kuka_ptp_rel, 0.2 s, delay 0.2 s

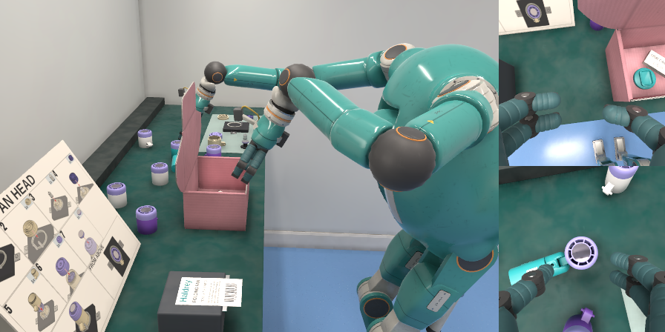R joints 72 47 -36 60 -130 75 -62, 711 -340 98, 46 -8 -89, -14 -99 1, 62, tips 0 -40 146, 12 39 147, -12 39 147. L joints 73 75 -44 125 -108 85 -33, 488 223 201, 45 -7 -89, -16 -99 -1, 40, tips 0 29 130, 12 -28 131, -12 -28 130. Torso joints 459. Base. Camera 445 1125 607, 3 -92 -39, -100 -4 2

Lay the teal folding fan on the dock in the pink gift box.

R: PTP_REL {A1 0.43, A2 -1.37, A3 -0.55, A4 -2.78, A5 -0.73, A6 -1.38, A7 0.18}
R: GRIP(62.8)
L: PTP_REL {A1 0.04, A2 -0.10, A3 -0.07, A4 -0.14, A5 -0.03, A6 0.02, A7 -0.05}
L: GRIP(40.5)
